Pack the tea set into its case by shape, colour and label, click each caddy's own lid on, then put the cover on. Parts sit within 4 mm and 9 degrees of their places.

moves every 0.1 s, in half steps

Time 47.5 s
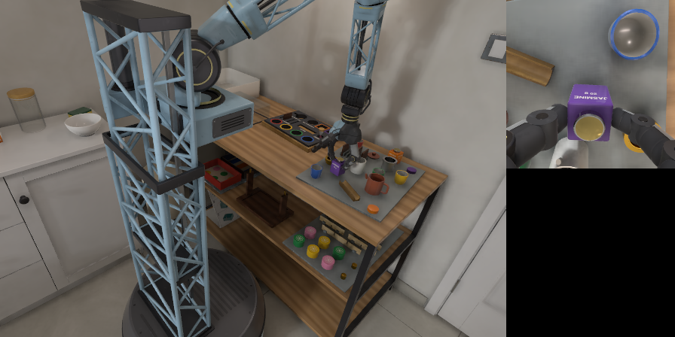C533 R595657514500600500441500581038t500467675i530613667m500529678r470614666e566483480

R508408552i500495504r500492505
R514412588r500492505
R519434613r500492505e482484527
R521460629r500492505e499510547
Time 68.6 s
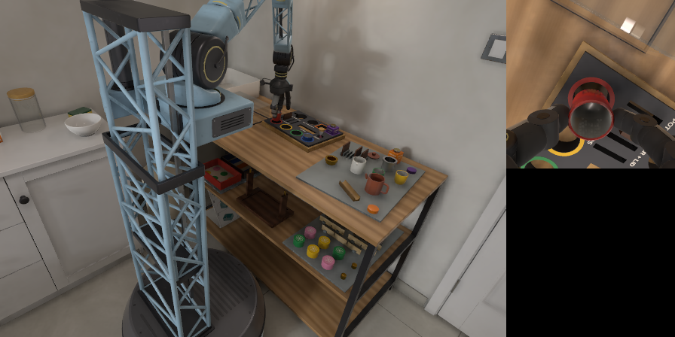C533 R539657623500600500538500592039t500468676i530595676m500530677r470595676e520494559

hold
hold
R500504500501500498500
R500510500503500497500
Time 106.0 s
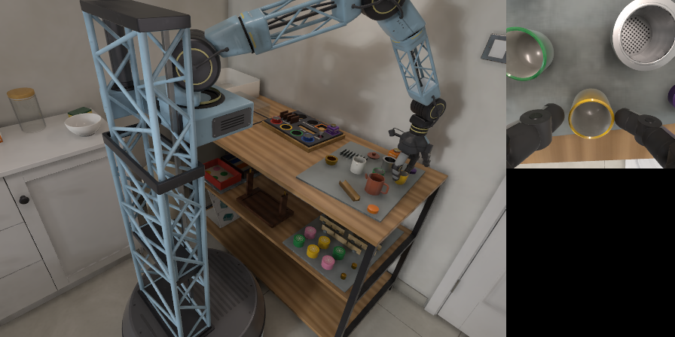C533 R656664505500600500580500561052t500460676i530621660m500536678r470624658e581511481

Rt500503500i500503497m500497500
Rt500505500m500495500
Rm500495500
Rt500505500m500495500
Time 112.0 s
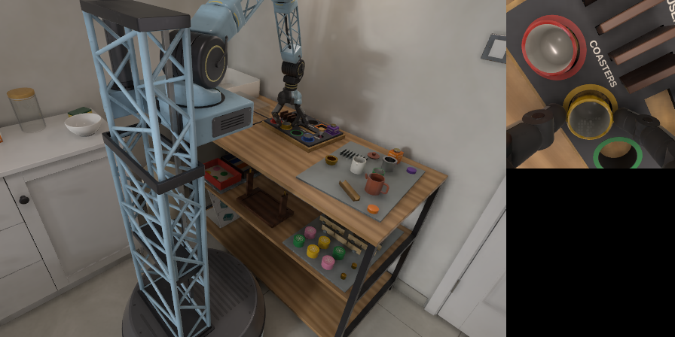C533 R551665608500600500599500513051t500461676i530601673m500535678r470602673e518495561

Rt500498500i500520488r500516490
R500494500i500517488r500516489
R503472497i500511491r500513490
R508444491i500508494
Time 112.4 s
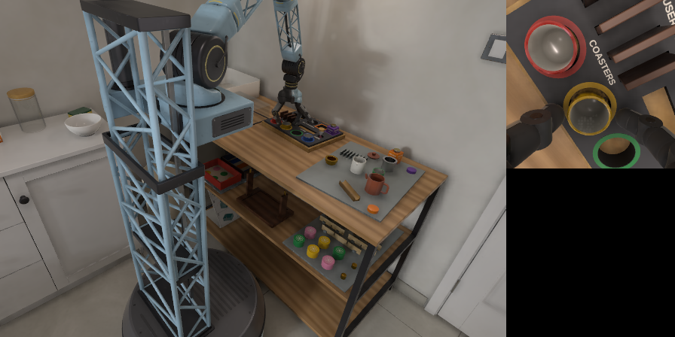C533 R551662608500600500599500513053t500461676i530621660m500537678r470621660e517494560

R523418470500502500500r500505496
R543406447500504500500
R563420423500504500500r500501499
R575442406499504502500
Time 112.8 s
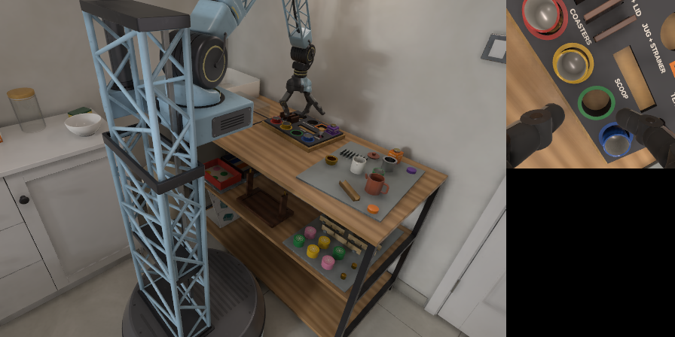C533 R560645596501600500599499511053t500461676i530624658m500537678r470623659e519480549

R582472394499506502500i500501499r500502498
R587486392
R588496391500506500500
R588498391500506500500
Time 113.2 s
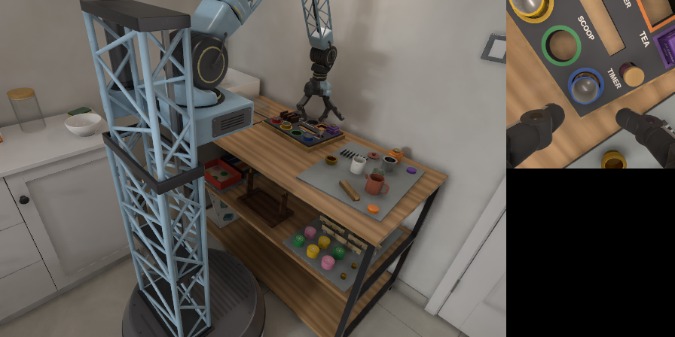C533 R578642575500600500600500507053t500461676i530623658m500537678r470623659e530475536

R588500391500506500500
R588500391497506500500e558500432
R585500391497506500500e556504432
R585500391500506500500e553504432
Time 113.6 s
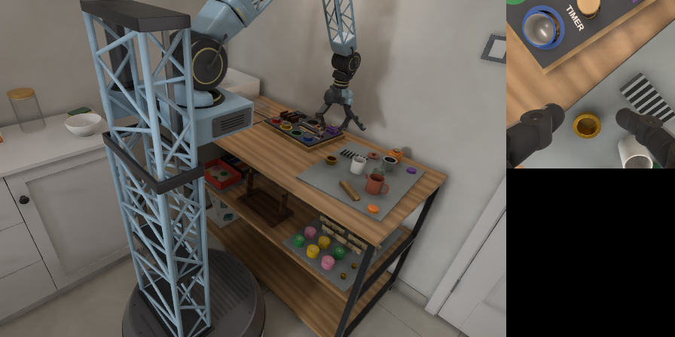C533 R595642554500600500600500503053t500461676i530623658m500537678r470623659e542475523

R587500392500506500500e552506434
R588500391500506500500
R587500392500506500500
R586500390500506500500
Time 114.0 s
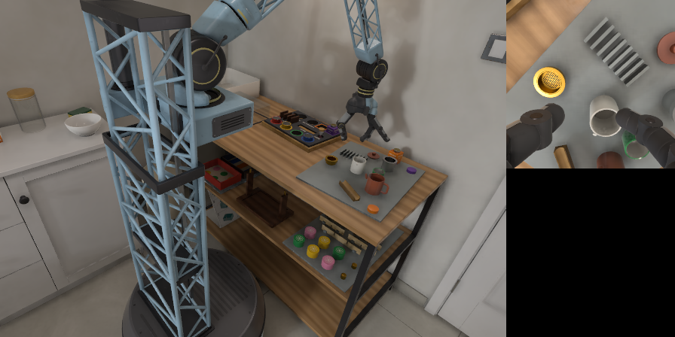C533 R613642533500600500600500499053t500461676i530623658m500537678r470623659e553477509

R585500391
R585506394500504497500
R576522405500504497500
R562538419500504500500
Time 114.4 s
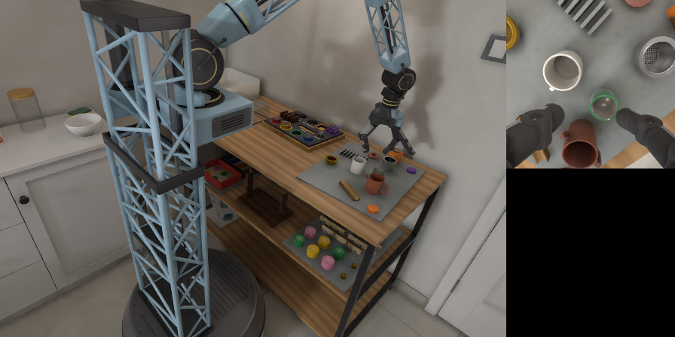C533 R629645513500600500600500496053t500461676i530623658m500537678r470623659e562482496

R541546449
R522544474
R505528494
hold
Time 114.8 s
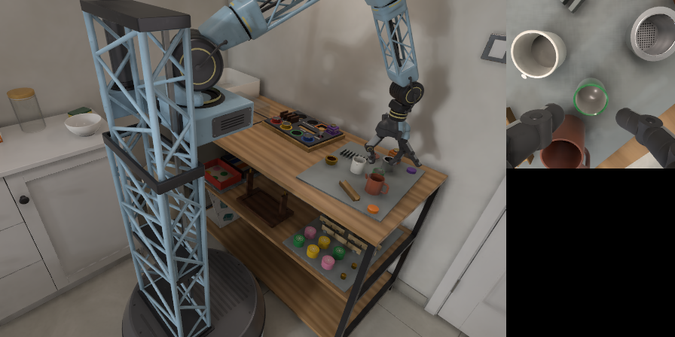C533 R634652508499600500600501496053t500461676i530623658m500537678r470623659e568489492

hold
R500500500
R500500500
R500514500
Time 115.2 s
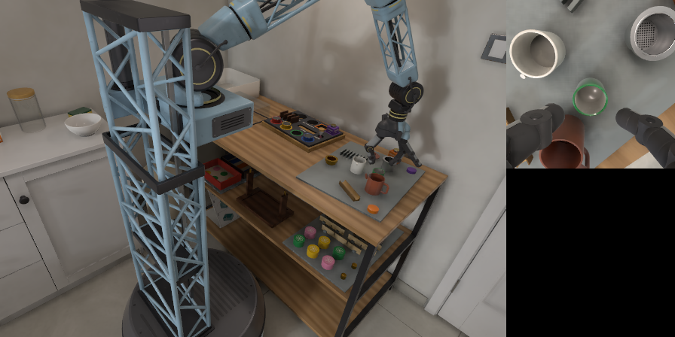C533 R634652508500600500600500496053t500461676i530623658m500537678r470623659e568490492

R498538499
R498556499
R500558500
R500542500
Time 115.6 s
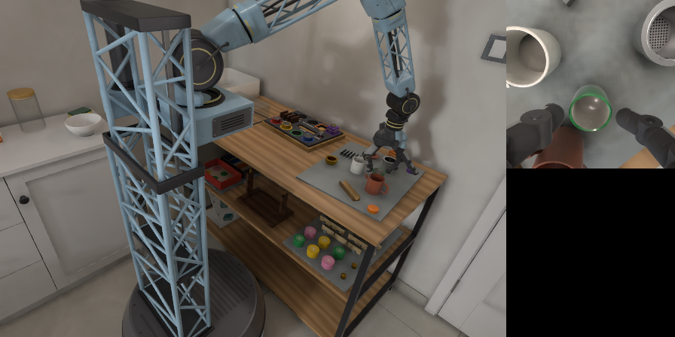C533 R634663507499600500600501496053t500461676i530623658m500537678r470623659e572496493

hold
R500504500
hold
hold
Rt500502500m500498500r500502498
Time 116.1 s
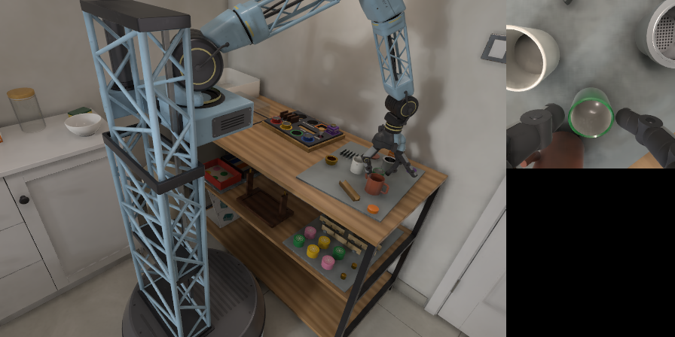C533 R634664507499600500600501496053t500461676i530623658m500537678r470623659e573498493

Rt500505500m500495500
hold
Rt500505500m500495500
Rt500505500m500495500
Rt500505500m500495500
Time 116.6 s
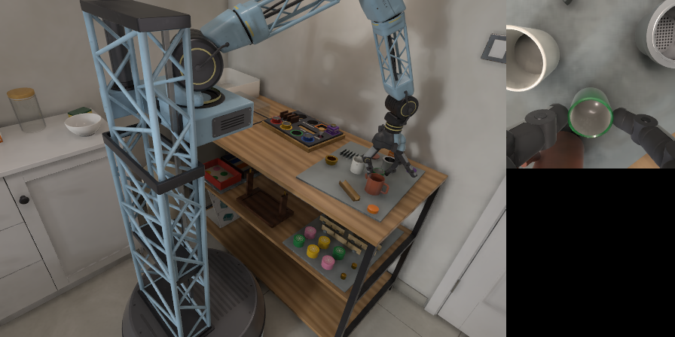C533 R634664507500600500600500496042t500466676i530623658m500532678r470622660e573498493

Rt500503499i500501499m500495498r500502498
Rt500506498i500497502m500489497r500499501
R500496500t500509497i500493506m500485495r500495504
R497472503i500491507r500492506
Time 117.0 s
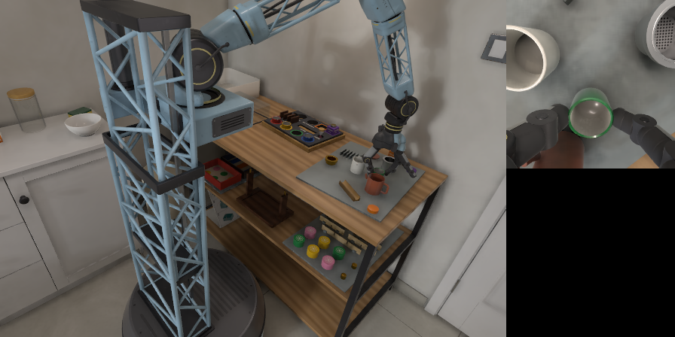C533 R634664507499600500600501496040t500467675i530617664m500530678r470618663e573498493

R492442509t500510498i500493505m500485496r500491506
R479410527498496499500i500494504r500492506
R461398548500490500500i500493504r500492505
R442408574500486500500i500493504r500492505
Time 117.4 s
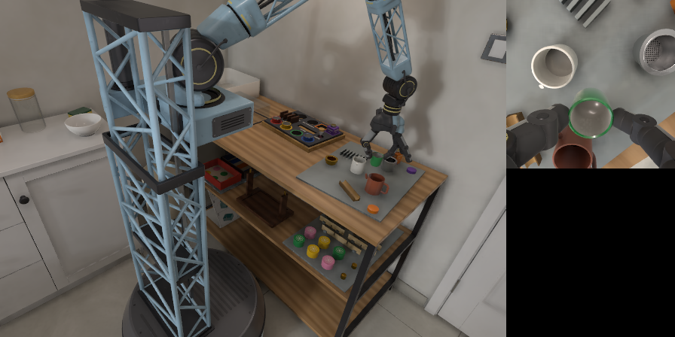C533 R628646514500600500600500500040t500467676i530608670m500530678r470607670e565486495

R427432588500484500500i500493504r500495503
R417460603499482502500i500492504r500495503
R415478609499482502500
R411490611499482502500i500494503
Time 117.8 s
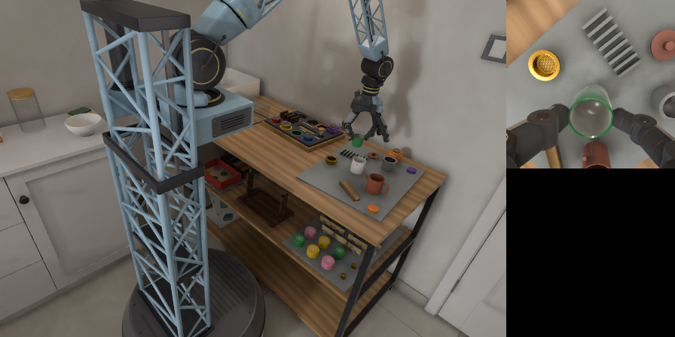C533 R614639531501600500599499510040t500467676i530600674m500530678r470602673e553475505

R412496609499480502500i500495502r500498501
R411498611500480503500
R412500609502480501500
R412500609502480501500
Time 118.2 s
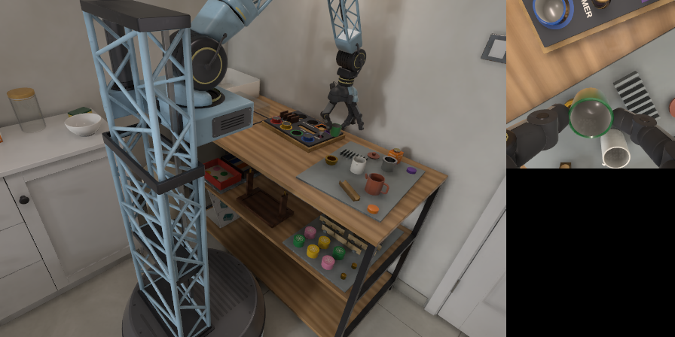C533 R594638555500600500597500525040t500467676i530595676m500530678r470600674e543473517

R412500609500480500500r500498500
R412500609500482500500e455500556
R411502608502484501500r500497501
R412512606502484501500r500496502
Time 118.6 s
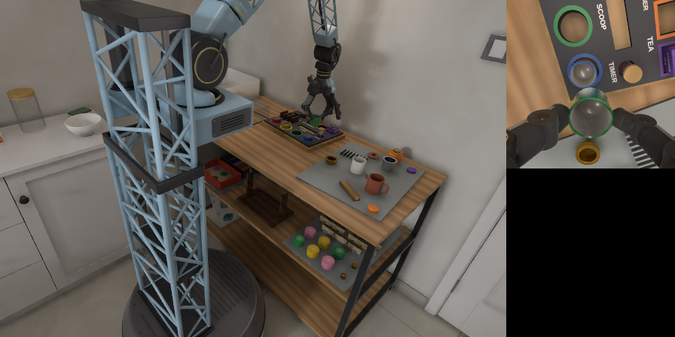C533 R576639576500600500593500537040t500467676i530595676m500530678r470597675e534473529

R417526603502484501500
R433554585500486500500
R454574560500490500500
R474576530500494500500
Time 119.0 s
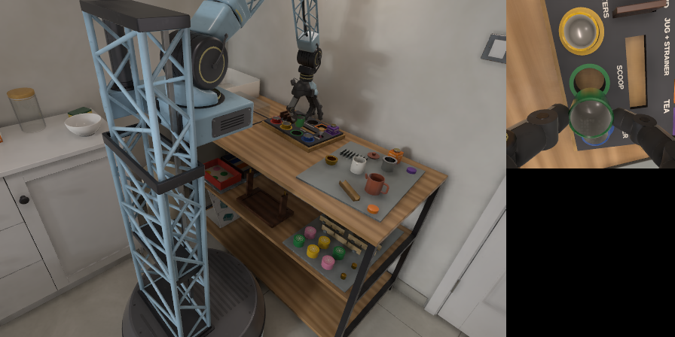C533 R563650592500600499589501545040t500467676i530595676m500530678r470594677e528480542

R490560512
R497532500
hold
hold
R500498500
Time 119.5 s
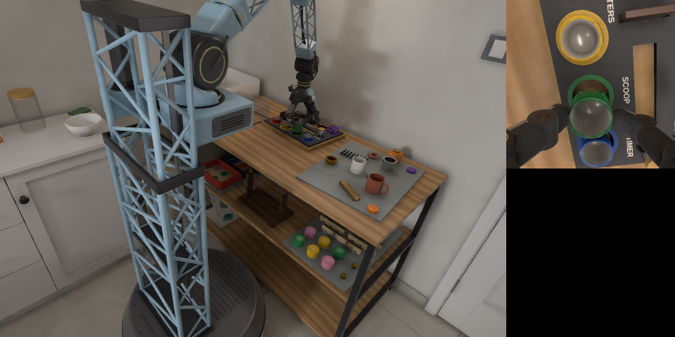C533 R562656592500600500589500546040t500467676i530595676m500530678r470594677e530486546

hold
R500502500
R500508500502500501500
R499520502
R500534500
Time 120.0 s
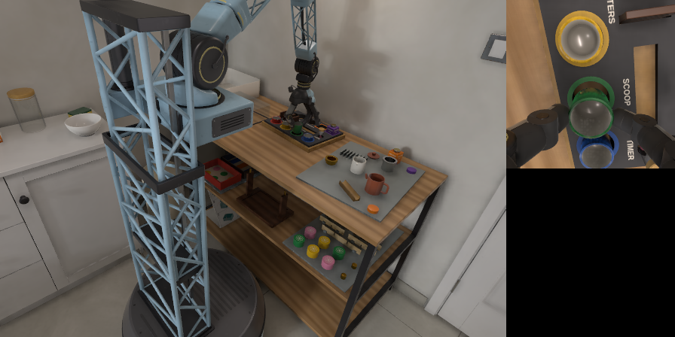C533 R562658592499600501589500546040t500467676i530595676m500530678r470594677e531488546

R500538500
R500534500
R500522500
hold
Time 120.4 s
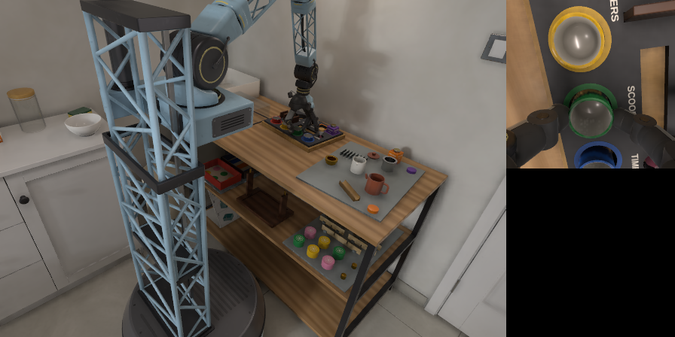C533 R562664593499600500589501546040t500467676i530595676m500530678r470594677e533493549

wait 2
Rt500507498m500489497
Rt500502499m500496499
Rt500499500m500501500
hold
Rt500499500
Rt500499500m500501500
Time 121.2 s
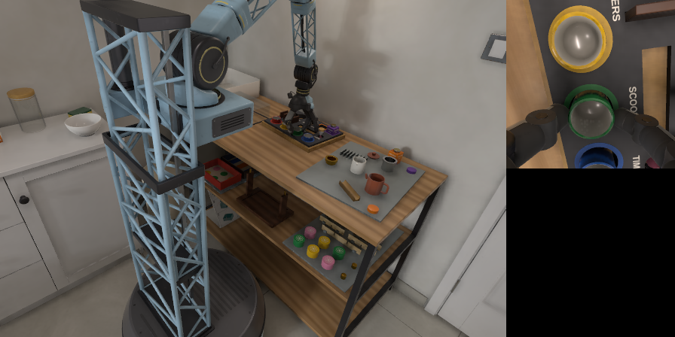C533 R562665593499600501589500546044t500466676i530595676m500533678r470594677e533493549

Rt500497500m500503500
Rt500494500i500510495m500505500r500510495
Ri500517491m500504500r500517491
Rt500497500i500517490m500502500r500517490
R501494498i500516489r500516489
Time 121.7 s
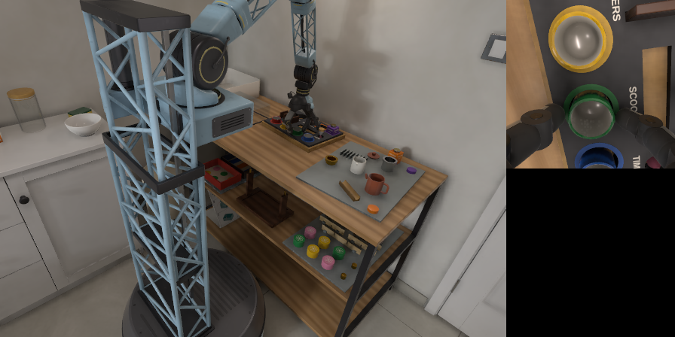C533 R562665593499600501589500546053t500461676i530609668m500537678r470609669e533493549

R504470498500498500500i500513490r500514489
R510442495500494500500i500510493r500511491
R529412485500482500500i500506495
R552398473500468500500i500503497
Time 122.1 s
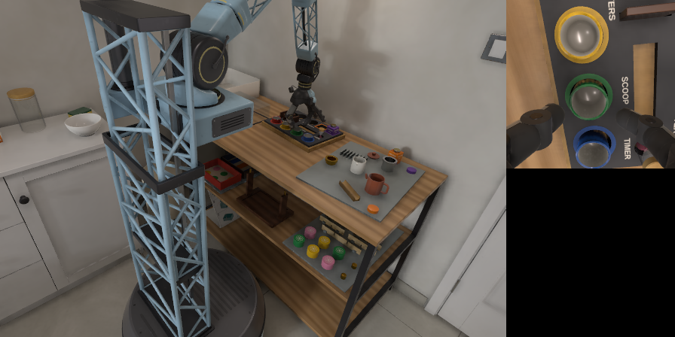C533 R564655591499600501586500550053t500461676i530623658m500537678r470623658e532486544

R583406461500456500500r500502499
R604428449500450500500
R617456443499446502500
R623476439497444500500
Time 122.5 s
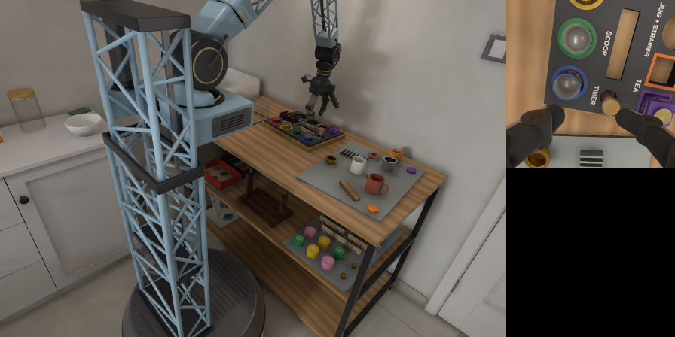C533 R583640583499600500565500576053t500461676i530624657m500537678r470625657e541478527

R625490436498442499500
R625496436501440498500
R625500436501438498500
R625500436500438500500
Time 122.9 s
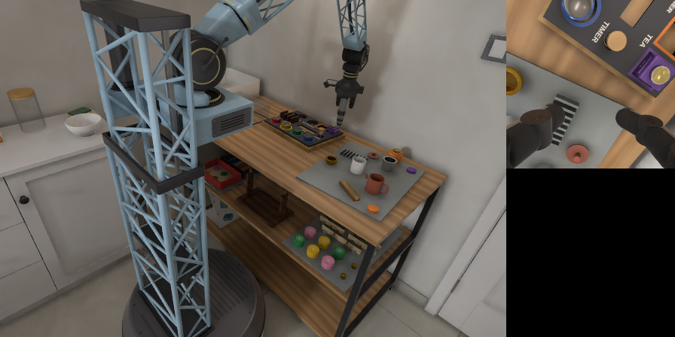C533 R608638571499600500528500596053t500461676i530624657m500537678r470625657e557484512

R624500438500438500500
R625500436501438498500
R625502436501440498500
R624502438500442497500
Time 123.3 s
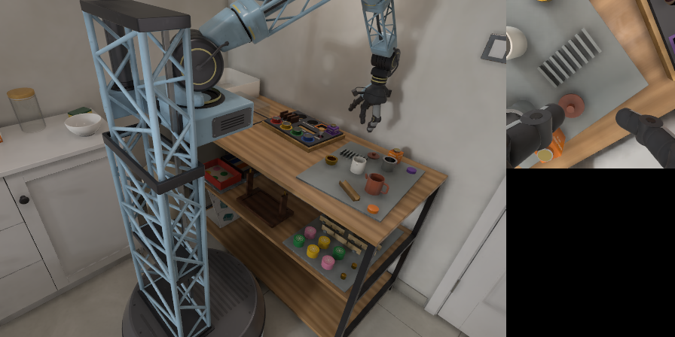C533 R634638558499600500485500599053t500461676i530624657m500537678r470625657e570495497

R623506439500446497500e552572439
R620514439500450497500
R605538445501458498500
R582558460501464498500
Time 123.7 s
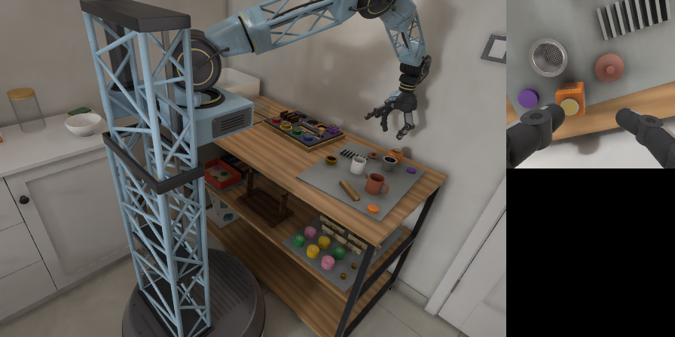C533 R658641547499600500452500588053t500461676i530624657m500537678r470625657e580511487

R548564475500478497500
R521554491500490497500
R503532500
R500512503
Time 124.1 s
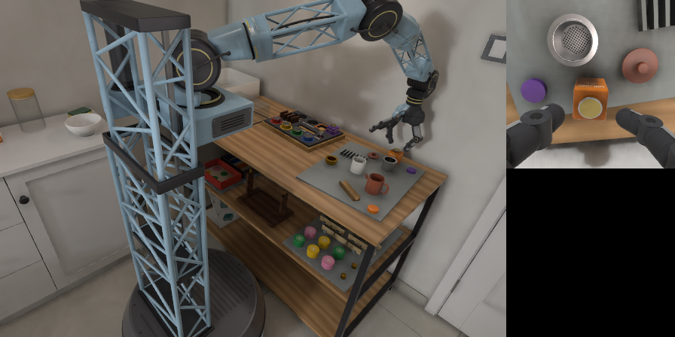C533 R664652544499600500443500582053t500461676i530624657m500537678r470625657e584523487

hold
hold
hold
hold
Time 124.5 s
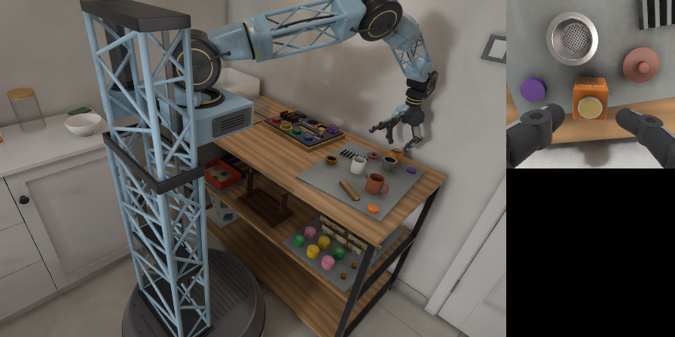C533 R664652544500600500443500582053t500461676i530624657m500537678r470625657e584523487

R500522500500498500500
R502544501500496500500
R502556501
R502546501
